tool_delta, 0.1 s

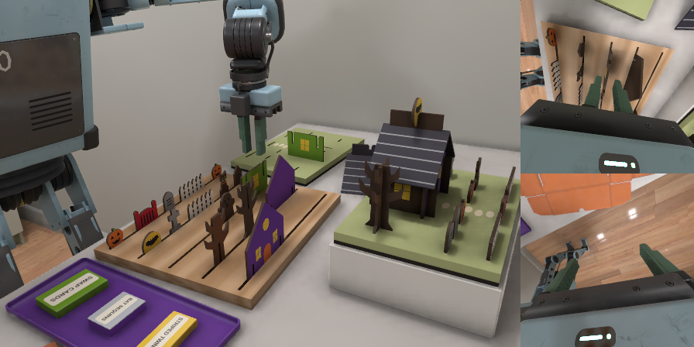R -647 178 352, 0 100 0, -67 0 -74, 110. L -28 312 853, 1 100 1, 85 0 -52, 22. Base. Camera 1235, -2 40 92, 100 5 0

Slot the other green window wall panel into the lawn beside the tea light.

R500500500 L495500519500499495500 B500500500
